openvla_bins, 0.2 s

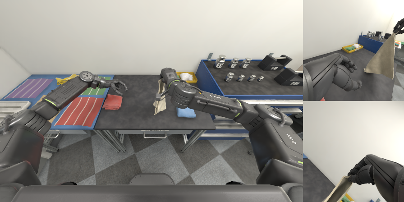R 55 -116 518, -14 -3 99, -16 -99 -5, 0, tips 12 33 105, 19 41 105, 7 44 107, -9 36 47, -19 35 43. L -175 -59 629, 66 70 28, -48 68 -56, 30, tips 13 -18 105, 20 -60 106, 5 -61 105, -8 -34 55, -18 -33 50. Base. Head 0 50. Camera 1448, 0 -64 -77

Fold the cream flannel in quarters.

128 128 128 128 128 128 0 128 128 128 128 128 128 128 128 128 128 128 128 128 128 128 134 135 123 135 115 126 79 128 126 127 127 129 127 128 128 128 128 128 128 128 128 128 128 128 128 128 128
